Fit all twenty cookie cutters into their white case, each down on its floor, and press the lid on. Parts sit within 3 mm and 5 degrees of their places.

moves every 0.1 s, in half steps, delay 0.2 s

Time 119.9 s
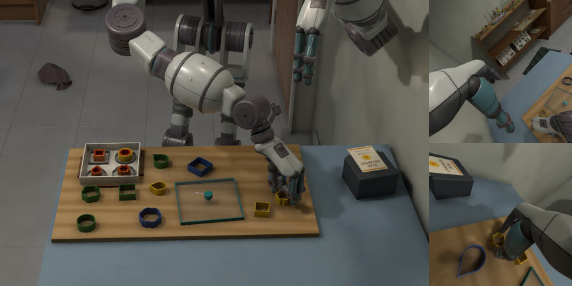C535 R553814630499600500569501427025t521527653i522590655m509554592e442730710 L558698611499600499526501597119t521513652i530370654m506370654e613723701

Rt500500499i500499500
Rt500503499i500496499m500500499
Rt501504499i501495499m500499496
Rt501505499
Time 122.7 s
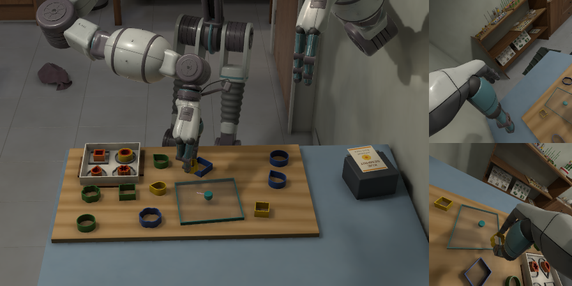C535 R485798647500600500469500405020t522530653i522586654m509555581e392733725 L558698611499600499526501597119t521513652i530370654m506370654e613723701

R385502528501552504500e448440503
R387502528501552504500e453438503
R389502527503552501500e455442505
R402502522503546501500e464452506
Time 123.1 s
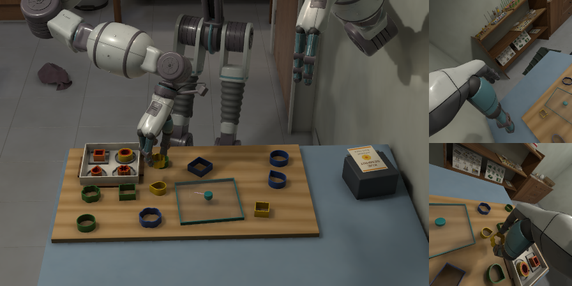C535 R461799653500600499437499422020t522530653i522586654m509555581e380727729 L558698611499600499526501597119t521513652i530370654m506370654e613723701

R422504518503536501500e473456503
R449514511503524501500e487474500
R468526506503514503500
R485534505
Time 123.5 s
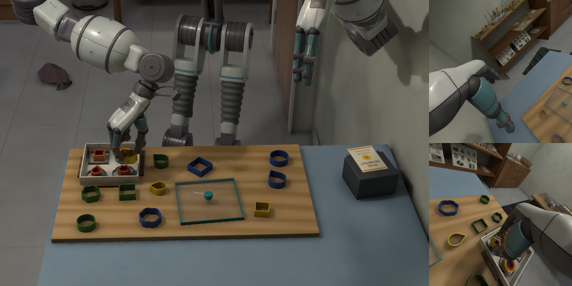C535 R443799657500600499417499444020t522530653i522586654m509555581e372716731 L558697611499600499526501597119t521513652i530370654m506370654e613723701

R494530500501502502500
R500518500500502500500
hold
R500500500
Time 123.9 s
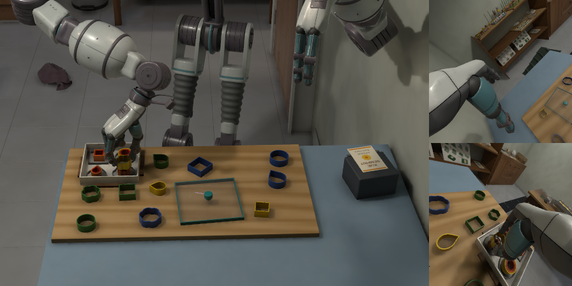C535 R440805658499600500415499448020t522530653i522586654m509555581e371717732 L558698610499600499526501597119t521513652i530370654m506370654e613723701

hold
hold
R500502500501498502500
R498504501
R498506501
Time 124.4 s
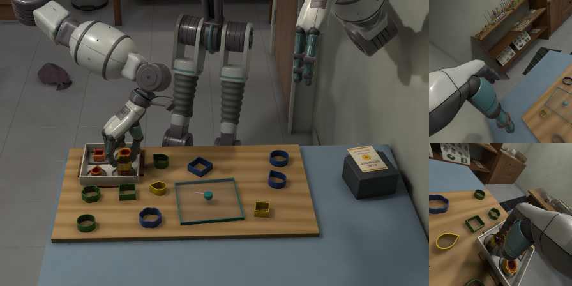C535 R440805658499600500414499448020t522530653i522586654m509555581e372718732 L558698611499600499526501597119t521513652i530370654m506370654e613723701

R498506501
R500504500
R500504500
R500506500
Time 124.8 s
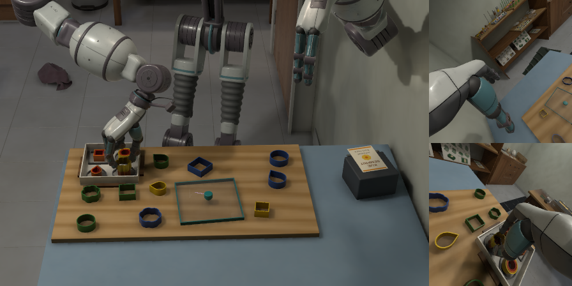C535 R439807658498600500415498448020t522530653i522586654m509555581e372718732 L558698611499600499526501597119t521513652i530370654m506370654e613723701

R500506500
R500506500
R500508500
R500510500
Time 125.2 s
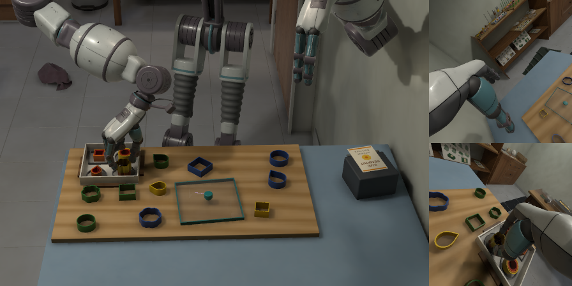C535 R439808658498600500415498448020t522530653i522586654m509555581e372718732 L558698611499600499526501597119t521513652i530370654m506370654e613723701

R500510500
R500510500
R500510500
R500510500
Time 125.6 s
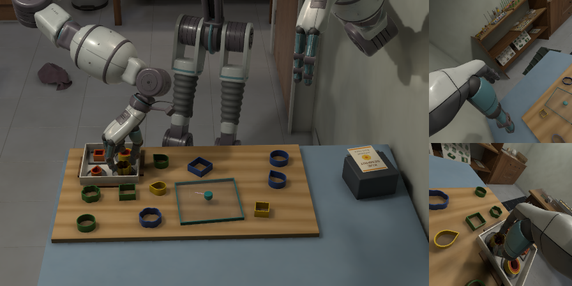C535 R439810658498600500415498448020t522530653i522586654m509555581e373719732 L558698611499600499526501597119t521513652i530370654m506370654e613723701

R500510500
hold
hold
hold
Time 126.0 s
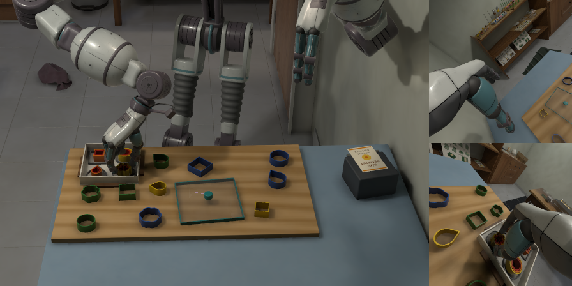C535 R439812658498600500415498448020t522530653i522586654m509555581e373720732 L558698611499600499526501597119t521513652i530370654m506370654e613723701

Rt500503500i501496499
Rt500501500i500499500
Rt500500499i500501500
Rt500500499
Rt500499500i500501500
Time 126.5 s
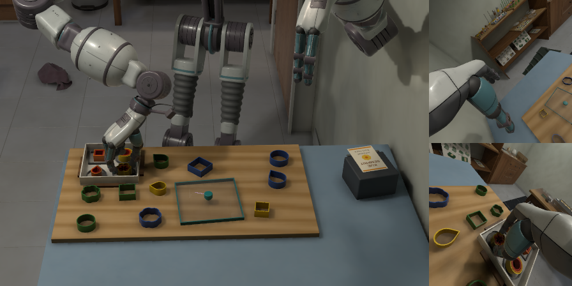C535 R439812658498600500415498448020t521529653i523586654m509555581e373720732 L558698611499600499526501597119t521513652i530370654m506370654e613723701

Ri500501500
Rt500499501
Rt500499500i500501500m500500502
Rt500499500i500501500m500499507
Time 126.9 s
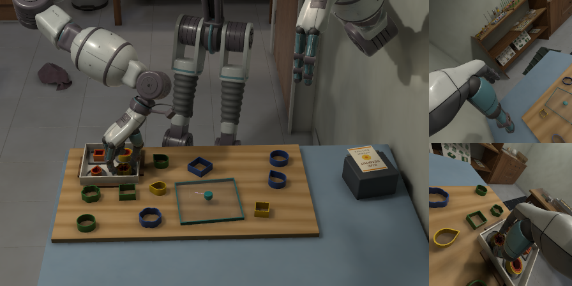C535 R439812658498600500415498448022t521528653i522587655m509555581e373720732 L558698611499600499526501597119t521513652i530370654m506370654e613723701

Rt500499500i500501500m500500508
Ri500501500m500500507
R500498500t500498500i499502500m499500505
R500482500t500495500i499504500
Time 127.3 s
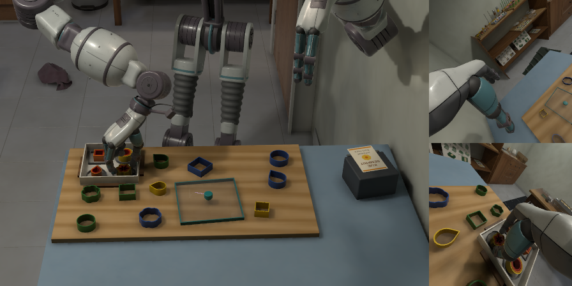C535 R439812658498600500415498448023t521527653i522589655m509554587e373720732 L558698611499600499526501597119t521513652i530370654m506370654e613723701

R502462499i499504500m500500502
R506452498500498500500
R515454495500496500500
R532462487500492500500
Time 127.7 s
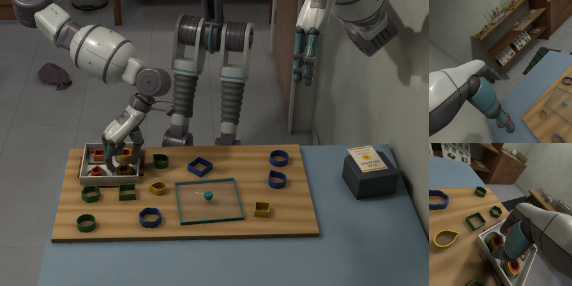C535 R439808658498600500415498448029t521523653i522592655m508554592e372719732 L558698610499600499526501597119t521513652i530370654m506370654e613723701

R552468478502486499500
R574482469502480499500
R591492463501476502500
R599500460500474500500
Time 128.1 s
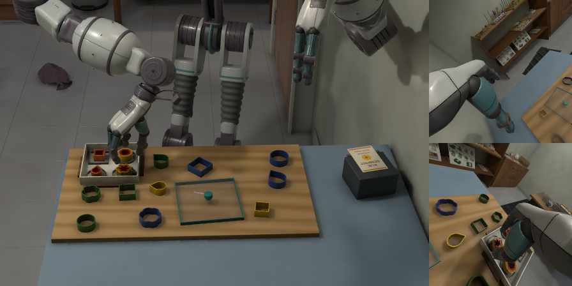C535 R446800655498600500418499443031t521522653i521593655m509554593e374715728 L558698611500600499526501597119t521513652i530370654m506370654e613723701

R600498460500474500500
R596500459499474498500
R597500461499474498500
R596500459499474498500e568504471
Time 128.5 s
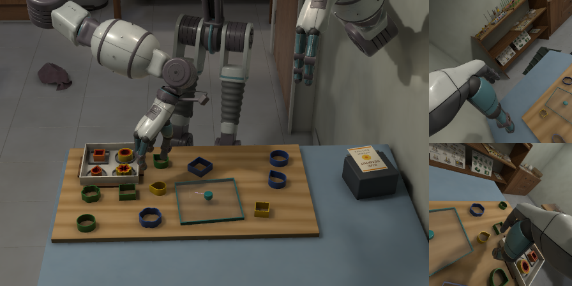C535 R465799647498600501429499429031t521522653i521593655m509554593e388714719 L558698610500600499526501597119t521513652i530370654m506370654e613723701

R598498459499474498500e571504472
R599500460499474498500e569502474
R599500460499474498500e571500474
R597500461497474499500
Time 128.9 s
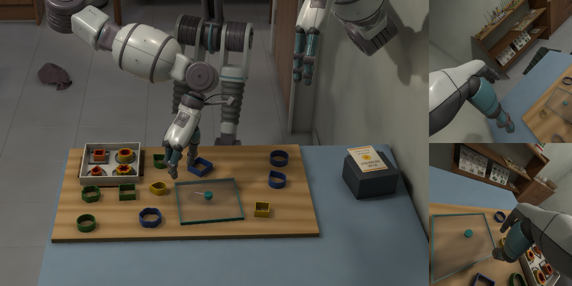C535 R485799639498600501444500417031t521522653i521593655m509554593e402714712 L558697611500600499526501597119t521513652i530370654m506370654e613723701

R596498459497474499500
R596500459499474498500
R598498459499472498500e575520492
R599500460499472498500e573552505
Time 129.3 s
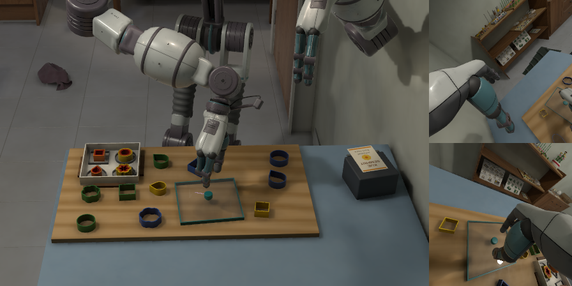C535 R505799631498600501460500408031t521522653i521593655m509554593e418713707 L558698611500600499526501597119t521513652i530370654m506370654e613723701

R595502462499474496500e575556509
R580502467497480497500e567532505
R562502471497484499500
R542518482497488499500
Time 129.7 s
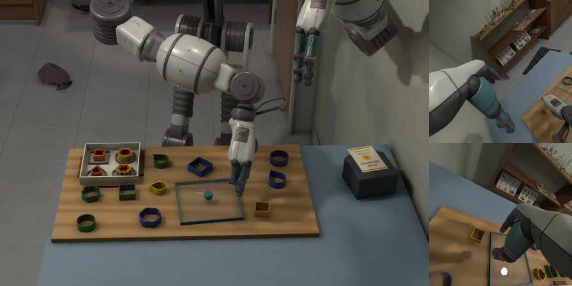C535 R526799622499600502478502402031t521522653i521593655m509554593e435720706 L558698611500600499526501597119t521513652i530370654m506370654e613723701

R528536489499492498500
R513546494
R503544497
R499528498497500499500
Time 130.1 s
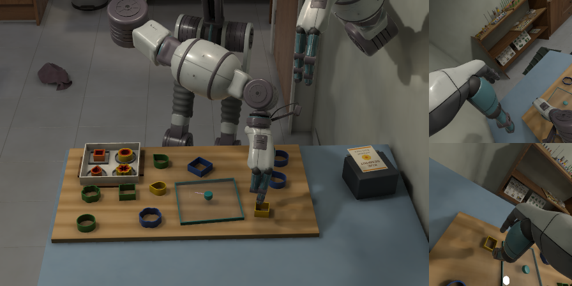C535 R536802618499600502488501401031t521522653i521593655m509554593e445722707 L558698611500600499526501597119t521513652i530370654m506370654e613723701

hold
hold
hold
R498512501
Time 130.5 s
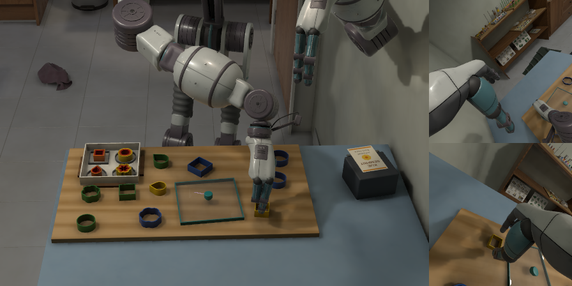C535 R537808617499600501488501401031t521522653i521593655m509554593e447725708 L558698610499600499526501597119t521513652i530370654m506370654e613723701

R500522500499498498500
R500526500
R500520500498500501500
R500512500
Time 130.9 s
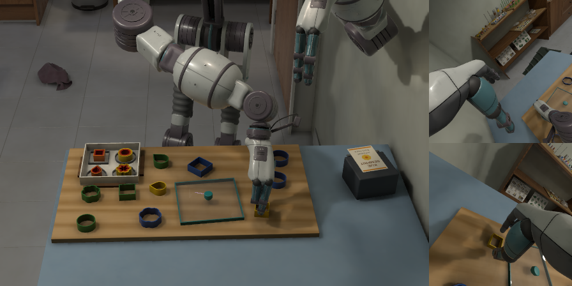C535 R537810618500600501489501401031t521522653i521593655m509554593e447726708 L558698611499600499526501597119t521513652i530370654m506370654e613723701

R501506502500500500500
hold
hold
Rt500502500i500498500
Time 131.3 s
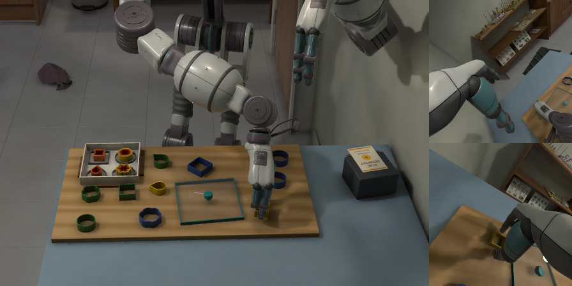C535 R537813618500600500489500401031t521522653i521593655m509554593e448727709 L558698611499600499526501597119t521513652i530370654m506370654e613723701

Rt500506500i500495500
Ri501492500
Ri500495500
Rt500503500i500495500
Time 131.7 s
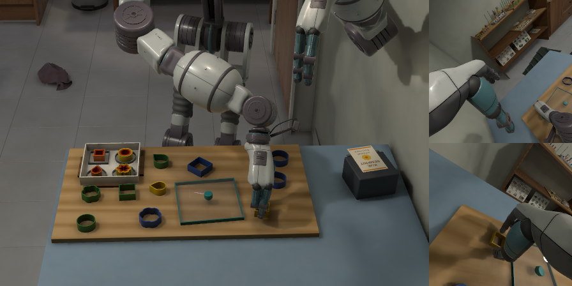C535 R536813618500600500489500401026t521526653i522590655m509554593e448727709 L558698611499600499526501597119t521513652i530370654m506370654e613723701

Rt500503500i500496500
hold
Rt500501500
Rt501504499i501495499m500500497
Rm500499496
Rt501506499i501493499m500500496
Rt500506499m500500496
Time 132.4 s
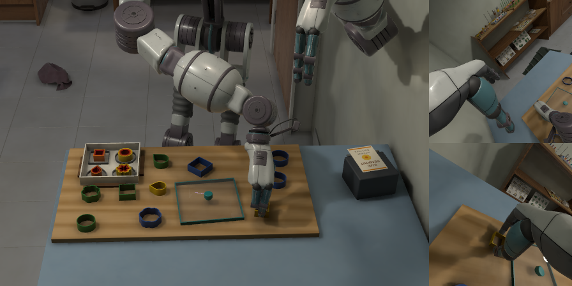C535 R536813618500600500489500401020t521529653i523585655m509554592e448727709 L558698611499600499526501597119t521513652i530370654m506370654e613723701

Rm500500496
Rm500500496
hold
R500496500m500500497
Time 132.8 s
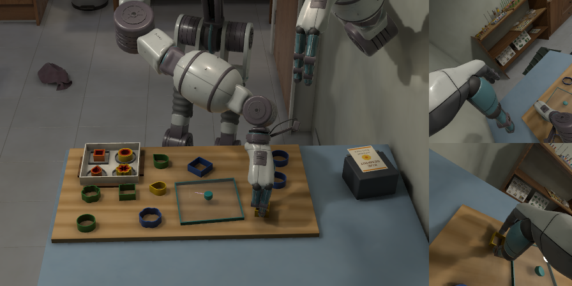C535 R536813618500600500489500401019t521529653i523584655m509554586e448727709 L558698611499600499526501597119t521513652i530370654m506370654e613723701

R500480500
R498462501m500501497
R494452502500502500500
R485454507500504500500e475486494
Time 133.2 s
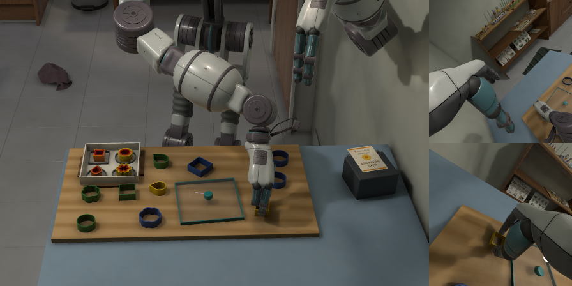C535 R537812618500600500489500401019t521529653i523584655m509554583e447727708 L558698611499600499526501597119t521513652i530370654m506370654e613723701

R468456517500512500500
R447458524500518500500
R425472536500526500500
R410490545503532501500
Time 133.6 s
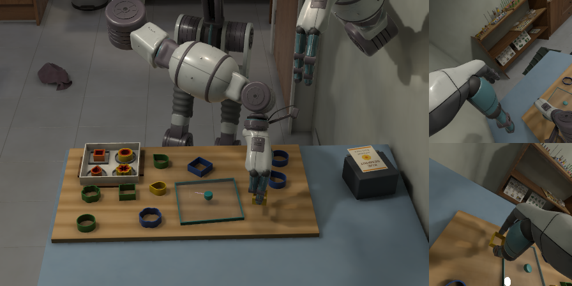C535 R533802619500600500485500401020t521529653i523584655m509555581e441723707 L558698611499600499526501597119t521513652i530370654m506370654e613723701

R401502550503534501500e421516516
R400502548503534501500
R400504548503534501500
R400502548503536501500
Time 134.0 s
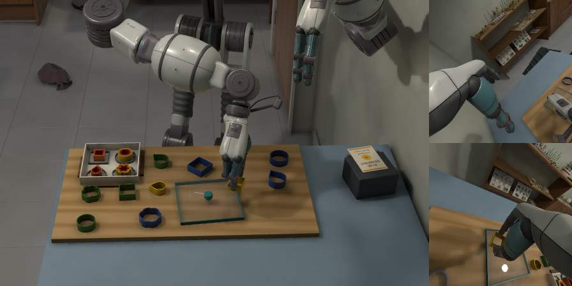C535 R516798628500600499465499406020t521529653i523584655m509555581e426723709 L558698611499600499526501597119t521513652i530370654m506370654e613723701

R401502550503536501500e430496519
R401502550503536501500e432482517
R400502548501534502500e434480518
R400502548503534501500e435464513
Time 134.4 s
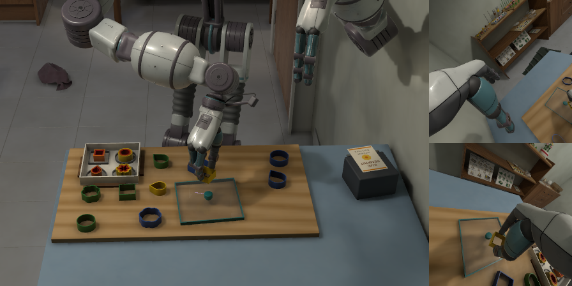C535 R496799638500600500443500418020t521529653i523584655m509555581e410725713 L558698611499600499526501597119t521513652i530370654m506370654e613723701

R402506552503536501500e439446506
R400500548503536501500e438450510
R400502548503536501500e440454516
R399504551504534501500e439470525
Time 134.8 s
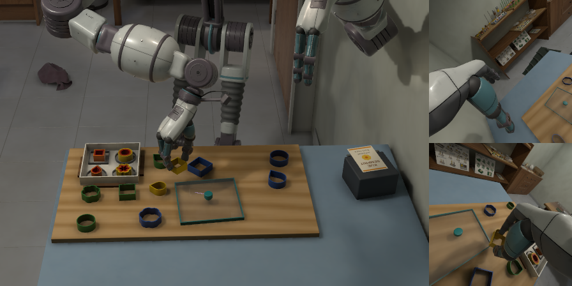C535 R476799648500600499425500434020t521529653i523584655m509555581e396718716 L558698611499600499526501597119t521513652i530370654m506370654e613723701

R400500548503534501500e441466524
R399504551503536501500e442468528
R400500548503536501500e440476535
R400500548503536501500e438486542
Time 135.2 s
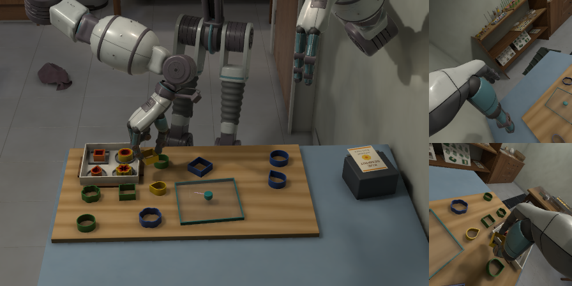C535 R455799658500600499411500454020t521529653i523584655m509555581e383710721 L558698611499600499526501597119t521513652i530370654m506370654e613723701

R401504550503536501500e443474536
R403502550503534501500e443470538
R416498539503530501500e450480540
R433504533502524499500t502506500e460498537
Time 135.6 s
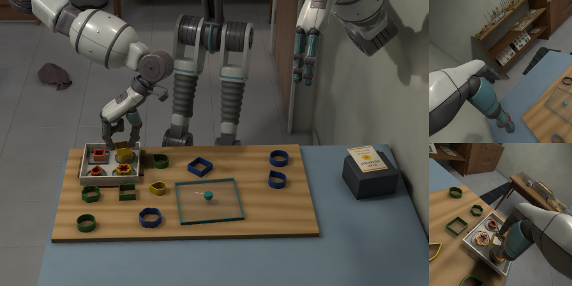C535 R435799669500600499402500478020t521529653i523584655m509555581e370706729 L558698611499600499526501597119t521513652i530370654m506370654e613723701

R455514522502516499500
R473524513501510502500
R487530504
R496530501
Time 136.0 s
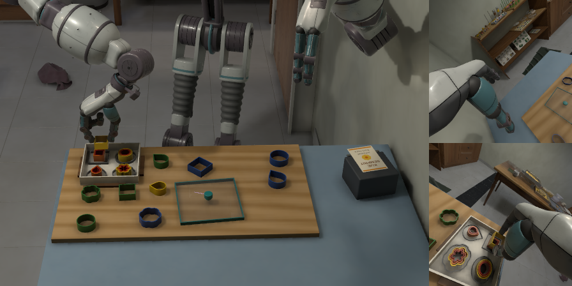C535 R421800676501600500400501495020t522529653i523584655m509555581e361704736 L558698611499600499526501597119t521513652i530370654m506370654e613723701

R500518500
R500506500
hold
Rt500506499
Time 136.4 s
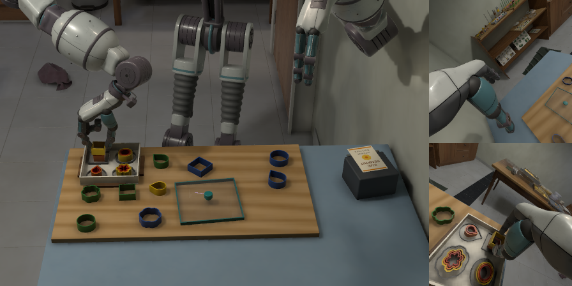C535 R419805677499600500400499497020t523529654i523584655m509555581e362706737 L558698610499600499526501597119t521513652i530370654m506370654e613723701

hold
R498500501503498497500
R498502501504496494500
R497502499
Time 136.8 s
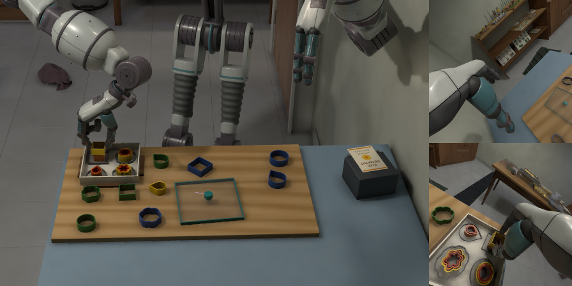C535 R419805677500600500400500497020t522529654i523584655m509555581e362706737 L558698611499600499526501597119t521513652i530370654m506370654e613723701

R500504500501498497500
R500506500
R500510500
R499512498
